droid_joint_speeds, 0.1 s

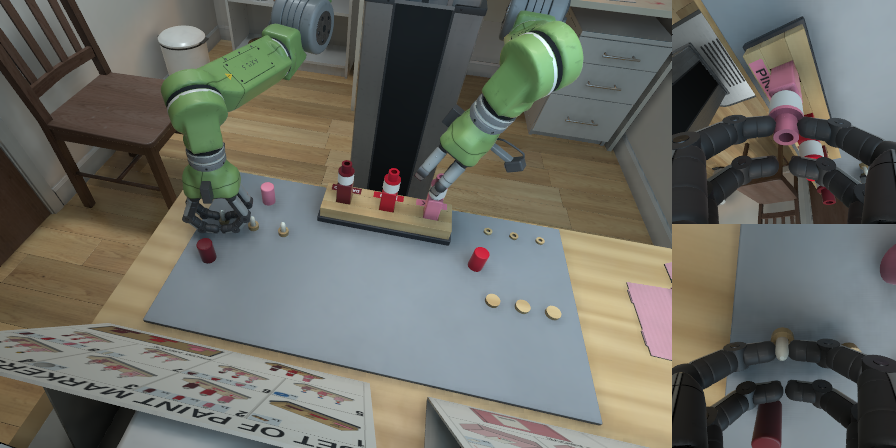R joints 15 5 9 81 146 110 24, 487 -298 759, 8 2 -100, -26 96 -1, 7, tips 18 -12 130, 18 10 131, -18 8 129, -18 -9 129. L joints -9 -29 55 80 145 141 -64, 372 69 870, -13 -31 -94, 92 -40 0, 15, tips 18 17 131, 18 -14 131, -18 -12 130, -18 12 130. Torso joints 754. Base. Camera 913 -11 1326, -65 -11 -76, -21 98 4

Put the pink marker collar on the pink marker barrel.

[0.00, -0.03, 0.01, 0.03, -0.01, 0.01, -0.01, 0.98, 0.000, 0.000, 0.000, 0.000, 0.000, 0.000, 0.000, 0.000, 0.000, 0.000, 0.000, 0.000, 0.07, -0.03, -0.61, 0.92, 0.49, -0.50, 1.92, 0.85, 0.000, 0.010, -0.001, 0.000, -0.011, 0.000, 0.000, -0.015, 0.000, 0.000, 0.015, 0.000, 0.000, 0.000, 0.000, 0.00]
